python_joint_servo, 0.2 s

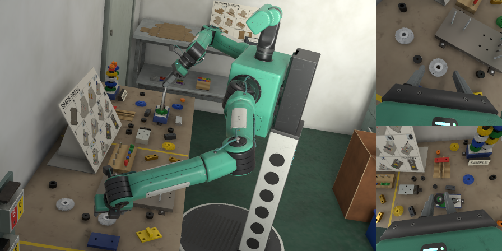R joints 92 31 -86 132 -119 82 75, 475 -13 998, 50 28 -82, 47 -88 -1, 25. L joints 96 108 -111 70 -51 79 -99, 308 780 855, 34 -45 -82, -79 -61 1, 73. Torso joints 579. Base. Camera -195 1773 1771, 25 -85 -46, -92 -35 15
right.servo_j([1.611, 0.541, -1.509, 2.309, -2.073, 1.427, 1.312])
right.gripper.move(0.025)
left.servo_j([1.678, 1.888, -1.929, 1.225, -0.898, 1.373, -1.721])
left.gripper.move(0.073)
torso.move(0.579)
base.move(0.000, 0.000, 0.000)

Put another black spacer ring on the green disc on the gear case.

right.servo_j([1.601, 0.541, -1.517, 2.309, -2.090, 1.423, 1.314])
right.gripper.move(0.000)
left.servo_j([1.674, 1.899, -1.930, 1.246, -0.897, 1.343, -1.687])
